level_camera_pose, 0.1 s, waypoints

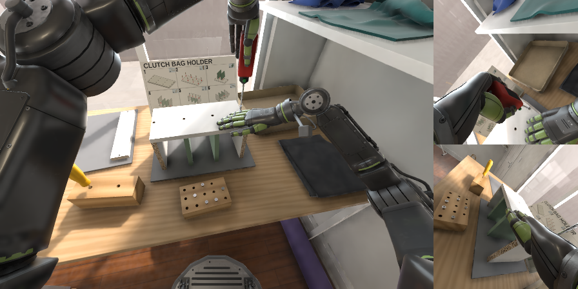R 101 388 382, -23 97 8, -95 -24 22, 30, tips 55 104 74, 27 143 97, 4 154 101, -18 144 99, -40 123 85. L 83 163 483, 3 100 0, -23 0 -97, 35, tips 20 -23 124, 20 -74 126, 4 -72 125, -13 -65 122, -27 -68 109. Base. Head 0 47. Camera 525, 0 73 68, 100 0 0
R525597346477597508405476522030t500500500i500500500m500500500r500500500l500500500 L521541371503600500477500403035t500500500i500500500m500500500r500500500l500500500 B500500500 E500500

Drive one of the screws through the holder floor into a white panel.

R527603345488599502403488523016i500489511m501476520r500493507 L521542371503600499476500403021t497456480i500527492m501514495r501503499 E499500
